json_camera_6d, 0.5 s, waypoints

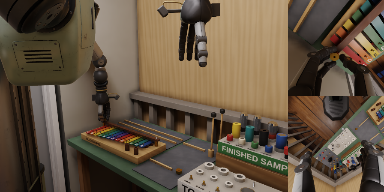R 133 -100 674, 2 97 23, -4 -23 97, 126, tips 0 -75 145, 23 74 147, 0 74 147, -23 74 147. L -223 121 1430, 3 97 23, -12 23 -97, 23, tips 0 18 145, 23 -7 146, 0 -23 147, -23 -5 147. Base. Camera 531, -3 -97 -24
{"right": {"position": [0.133, -0.100, 0.674], "rotation": [-0.999, 0.031, -0.033, -0.040, -0.233, 0.972], "gripper": 0.126, "thumb": [0.000, -0.075, 0.145], "index": [0.023, 0.074, 0.147], "middle": [0.000, 0.074, 0.147], "ring": [-0.023, 0.074, 0.147]}, "left": {"position": [-0.223, 0.121, 1.430], "rotation": [0.993, -0.002, -0.120, -0.116, 0.234, -0.965], "gripper": 0.023, "thumb": [0.000, 0.018, 0.145], "index": [0.023, -0.007, 0.146], "middle": [0.000, -0.023, 0.147], "ring": [-0.023, -0.005, 0.147]}, "base": [0.000, 0.000, 0.000]}

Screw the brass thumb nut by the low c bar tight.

{"right": {"position": [0.133, -0.100, 0.674], "rotation": [-0.999, 0.032, -0.033, -0.040, -0.234, 0.971], "gripper": 0.126, "thumb": [0.000, -0.075, 0.145], "index": [0.023, 0.074, 0.147], "middle": [0.000, 0.074, 0.147], "ring": [-0.023, 0.074, 0.147]}, "left": {"position": [-0.223, 0.121, 1.430], "rotation": [0.993, -0.002, -0.120, -0.116, 0.235, -0.965], "gripper": 0.004, "thumb": [0.000, -0.003, 0.135], "index": [0.023, 0.003, 0.142], "middle": [0.000, -0.011, 0.143], "ring": [-0.023, 0.006, 0.141]}, "base": [0.000, 0.000, 0.000]}
